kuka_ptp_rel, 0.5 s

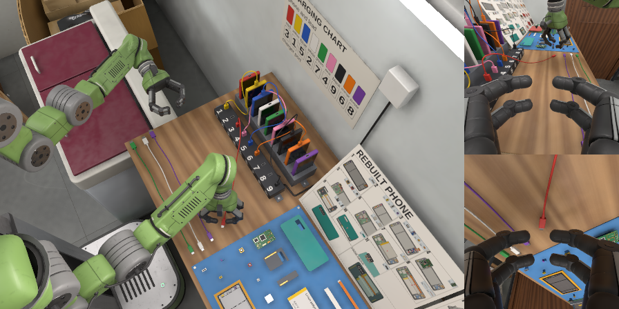R joints -13 -15 76 44 52 -150 104, 469 -152 63, -12 -19 -97, 85 -53 0, 23, tips 19 -21 131, 18 18 131, -18 18 131, -18 -18 131. L joints 34 2 65 16 133 -153 48, 501 221 135, 10 -96 -27, -100 -10 0, 24, tips 18 20 131, 18 -20 130, -18 -20 131, -18 20 131. Torso joints 740. Base. Camera 366 -433 1172, 19 37 -91, 87 -49 -2

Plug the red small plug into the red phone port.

R: PTP_REL {A1 0.45, A2 -0.18, A3 0.24, A4 -0.16, A5 0.40, A6 0.17, A7 0.22}
R: GRIP(20.0)
R: SET_thumb({thumb_x 0.0, thumb_y 2.1, thumb_z -0.1})
R: SET_index({index_x 0.0, index_y 0.9, index_z -0.1})
R: SET_middle({middle_x 0.0, middle_y -0.2, middle_z 0.0})
R: SET_ring({ring_x 0.0, ring_y -0.9, ring_z -0.2})
L: PTP_REL {A1 -0.03, A2 -0.09, A3 0.07, A4 0.07, A5 -0.03, A6 0.04, A7 0.01}
L: GRIP(23.8)
